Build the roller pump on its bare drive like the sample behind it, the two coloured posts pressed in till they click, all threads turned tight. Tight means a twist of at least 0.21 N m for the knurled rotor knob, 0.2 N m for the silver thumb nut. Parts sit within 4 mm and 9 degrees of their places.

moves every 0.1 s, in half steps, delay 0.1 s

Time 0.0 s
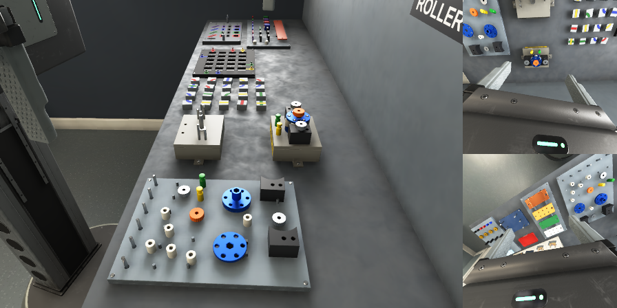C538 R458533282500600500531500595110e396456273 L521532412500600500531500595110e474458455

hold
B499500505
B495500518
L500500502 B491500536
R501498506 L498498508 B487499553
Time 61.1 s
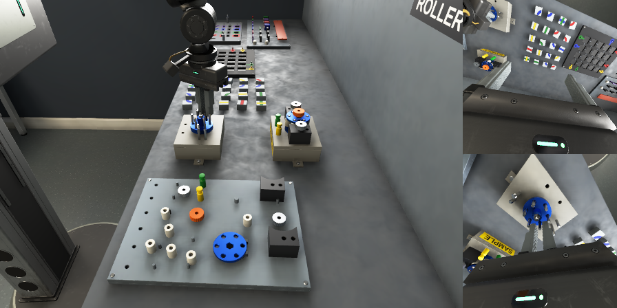C538 R482596413500600500417500555012e462501360 L497532467500600500496500600110e438458491

hold
hold
hold
R500482500
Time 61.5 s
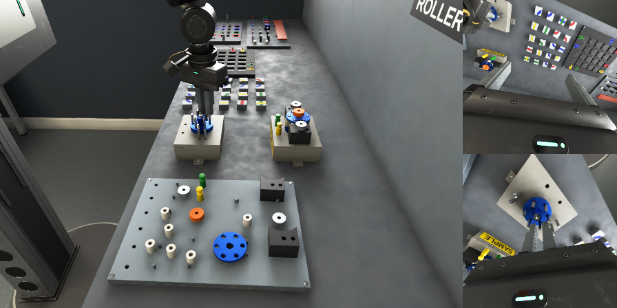C538 R482596413500600500417500555012e462501360 L497532467500600500496500600110e438458491

R500460498
R497432493
R493422482
R486438448
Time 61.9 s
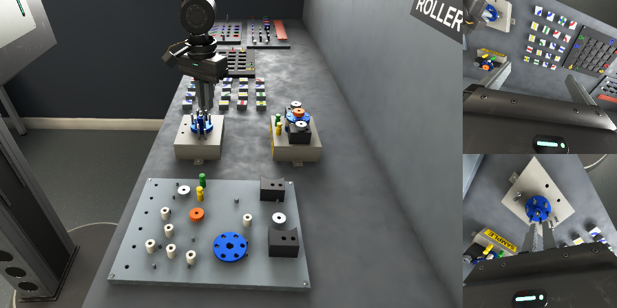C538 R482589412500600500417500555012e462497359 L497532467500600500496500600110e438458491

R480468413500500500514e501464411
R477492390
R473500385
R471506386
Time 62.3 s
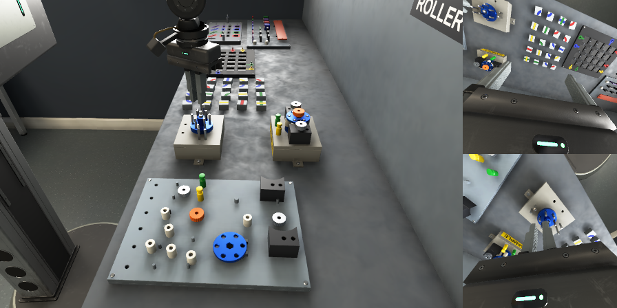C538 R479581398501600500417501555016e462489343 L496532467500600500496500600110e438458491

R472510391
R472514391e483502397
R472520391e479506400
R474526391e474512401
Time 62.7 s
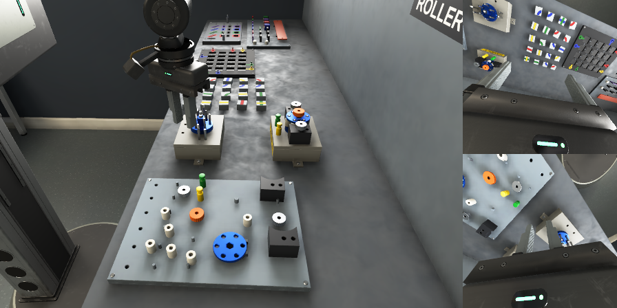C538 R474582377501600500417500555026e460490322 L497532467500600500496500600110e438458491

R476532393500498502500e472520403
R475542395
R476550402
R477562416
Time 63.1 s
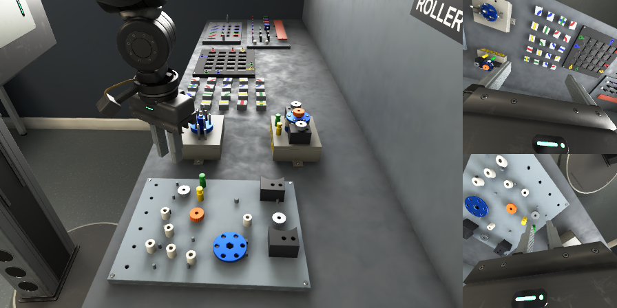C538 R469589355500600501416500555026e454493302 L497532467500600500496500600110e438458491

R483566431
R488560457
R494548477
R499526494
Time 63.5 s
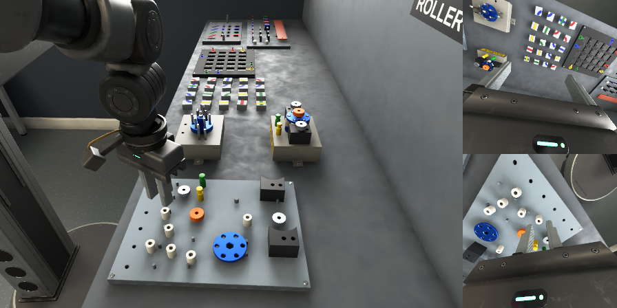C538 R466601342500600500416499555026e450502290 L497532467500600500496500600110e438458491

R500510500
hold
hold
hold
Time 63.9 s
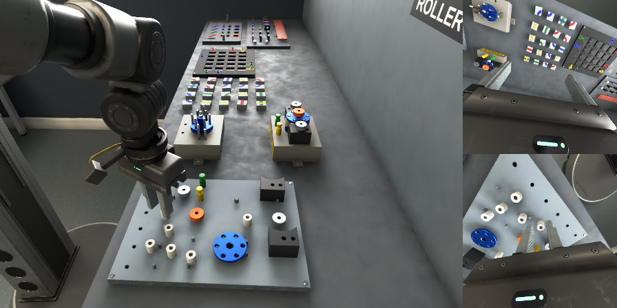C538 R465604341500600500416500555026e450505290 L497532467500600500496500600110e438458491

R500508500
R500516500e503506505
R500522500e504510503
R500520500e504510503
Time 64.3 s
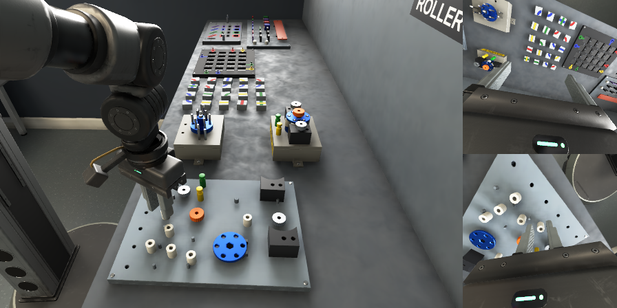C538 R465606341500600500416500555026e451506290 L497532467500600500496500600110e438458491

R500514500
R498506500
hold
R500498500500500500474
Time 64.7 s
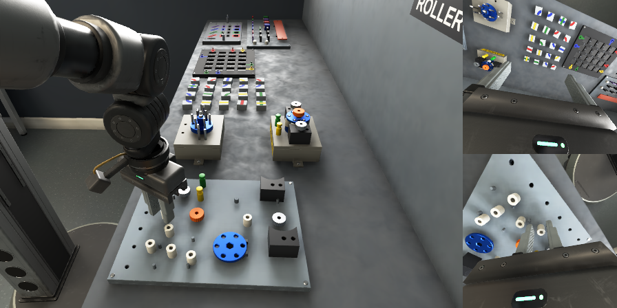C538 R465609341500600500416500555026e451507291 L497532467500600500496500600110e438458491

hold
hold
hold
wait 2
R498482502
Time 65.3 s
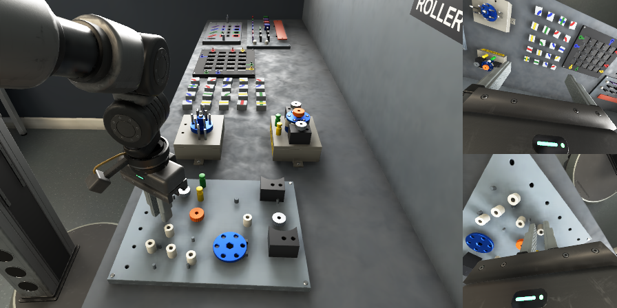C538 R466609341500600500416500555015e451507291 L497532467500600500496500600110e438458491

R499462504
R504440521
R508430544
R511430571
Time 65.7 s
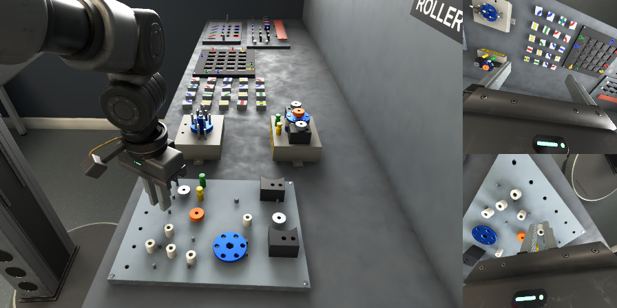C538 R466600343500600500416500555015e451503291 L497532467500600500496500600110e438458491

R513440590e530452577
R517454603e533460592
R518464607
R518472609
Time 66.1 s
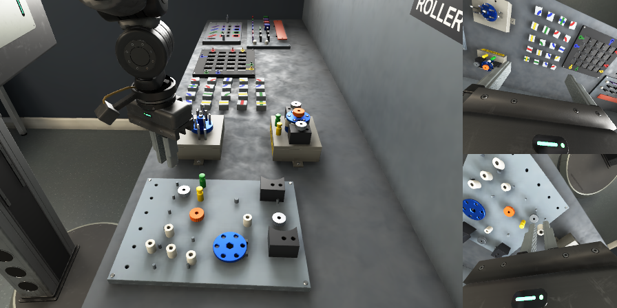C538 R469590361500600500416500555015e456494305 L497532467500600500496500600110e438458491

R517478611
R519486614
R519494612e516496607
R518500609
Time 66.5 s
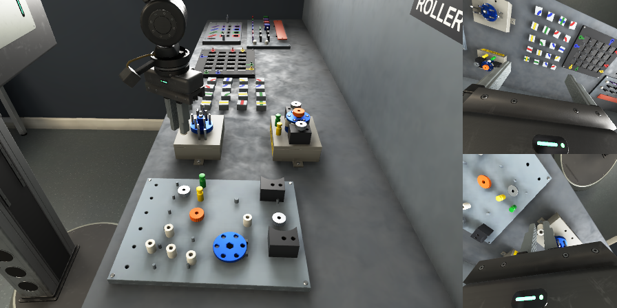C538 R472586382499600500416500555015e461492325 L497532467500600500496500600110e437458491

R518504599
R512512574
R507518546
R502514523
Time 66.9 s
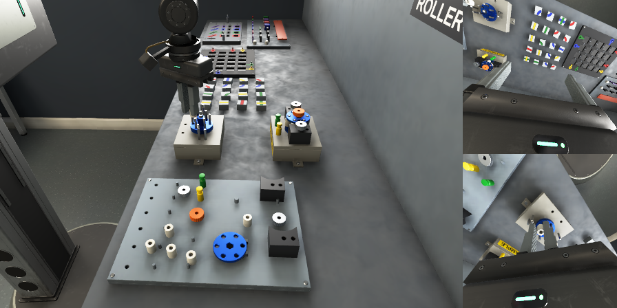C538 R475587400499600500416500555015e463493344 L497532467500600500496500600110e437458491

hold
R500500500
hold
hold
R500510498
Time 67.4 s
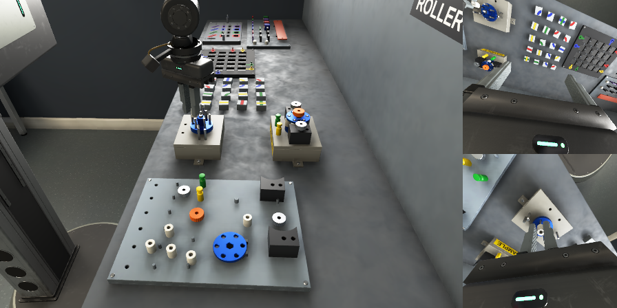C538 R475588402500600500416500555015e463495347 L497532467500600500496500600110e437458491

R500522498
R500532498
R500532500
R500530500
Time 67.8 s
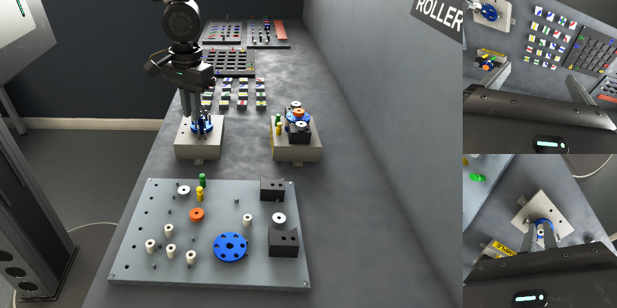C538 R475591402500600500416500554015e463498347 L497532467500600500496500600110e437458491

R500526502
R500518500
hold
hold
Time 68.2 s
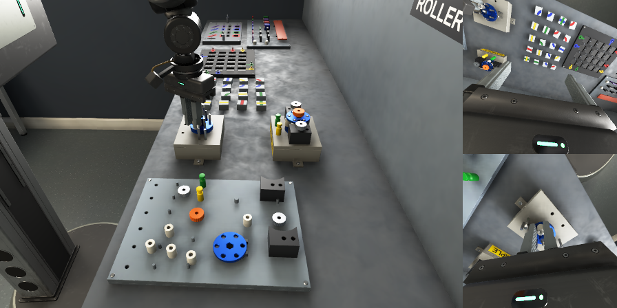C538 R475597402500600500416500555015e464502347 L497532467500600500496500600110e437458491

hold
hold
hold
hold
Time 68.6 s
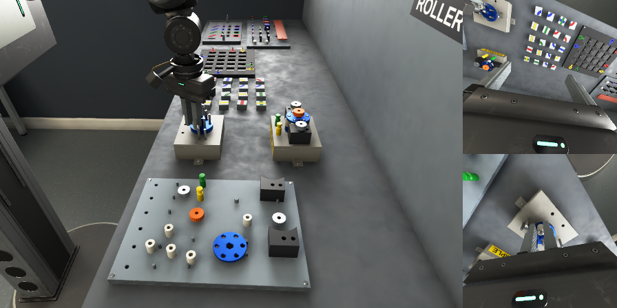C538 R475597402500600500416500554015e464502347 L496532467500600500496500600110e437458491

R500502500500500500510
R500502500500500500505
hold
hold
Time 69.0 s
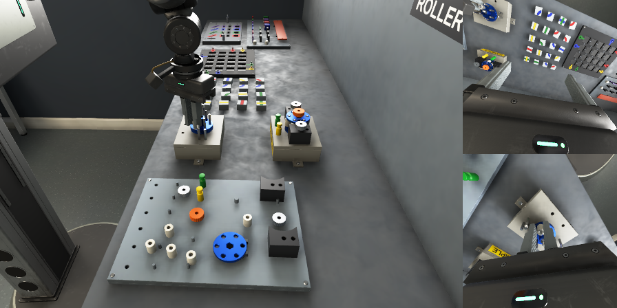C538 R475597402500600500416500554016e464502347 L496532467500600500496500600110e438458491

hold
hold
R498498500
hold
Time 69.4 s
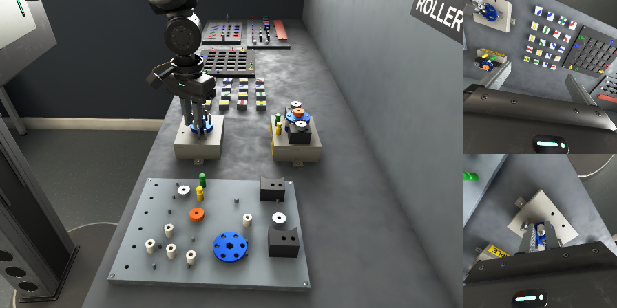C538 R475597402500600500416500555020e464502347 L497532467500600500496500600110e437458491

hold
hold
R500480500
R500456498e493460497
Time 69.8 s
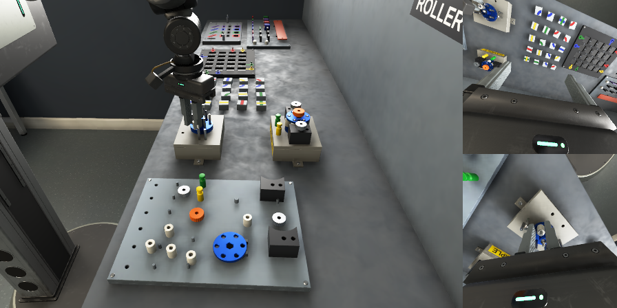C538 R475597402500600500416500554020e464502347 L497532467500600500496500600110e437458491

R506430491e490446488
R511420476e487440473
R527438444
R544470411500500500506
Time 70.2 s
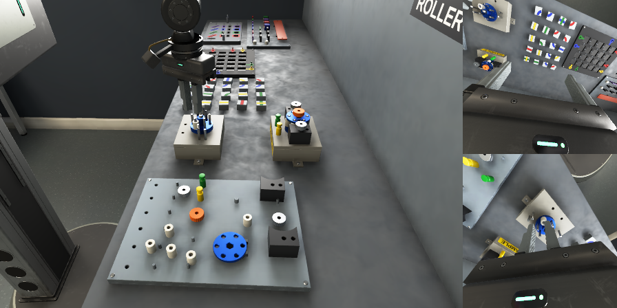C538 R476586400500600500416500554020e463493344 L496532467500600500496500600110e438458491

R553496392
R556506389
R554512390
R553514392e490504435
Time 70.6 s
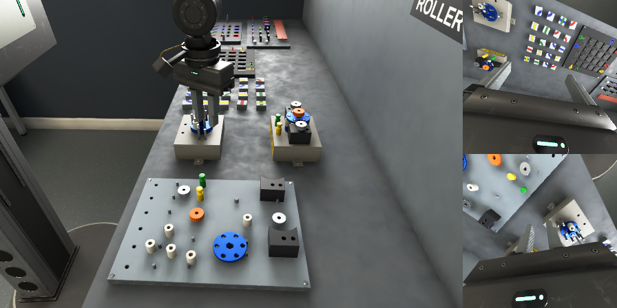C538 R487583378500600501416500554026e461491329 L497532467500600500496500600110e437458491

R551522396
R553528396
R550540398
R550546400
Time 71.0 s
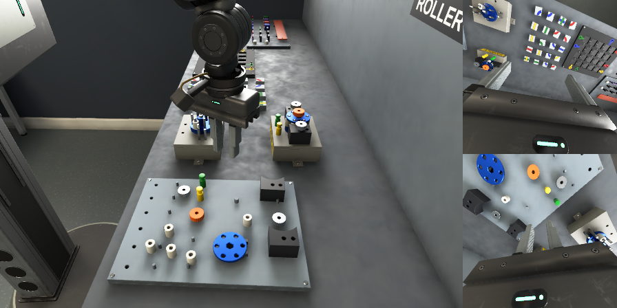C538 R497587358500600501416499554026e460493317 L496532467500600500496500600110e438458491

R543558413
R536566428
R523564454
R513550476e505546495
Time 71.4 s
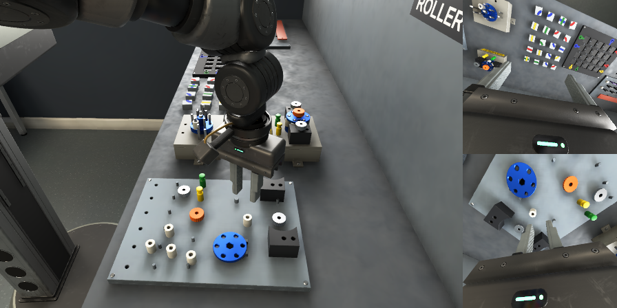C538 R505597343500600501416499554026e460501310 L497532467500600500496500600110e438458491

R506530491e503530496
hold
hold
hold
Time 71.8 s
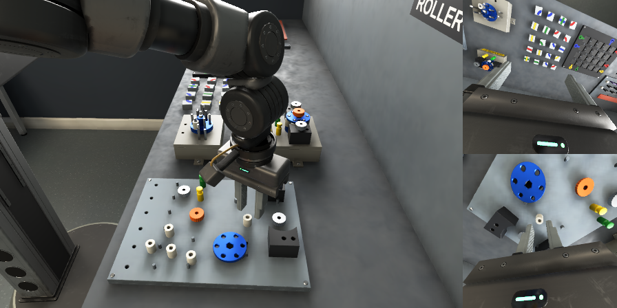C538 R507604339500600500416500554026e460507310 L497532467500600500496500600110e438458491

hold
hold
R500510502
R498518502
R498522502
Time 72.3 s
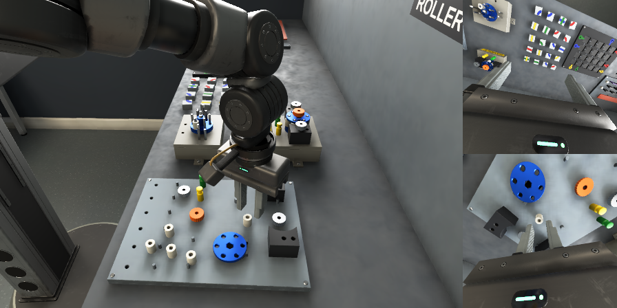C538 R507605339500600500416500555026e460507310 L497532467500600500496500600110e438458491

R500520500
hold
R500506500
hold
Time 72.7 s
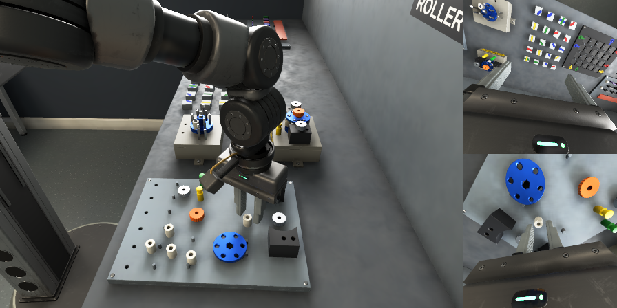C538 R507609340500600500416500554026e461510310 L497532467500600500496500600110e438458491

R500500500500500500474
hold
hold
hold
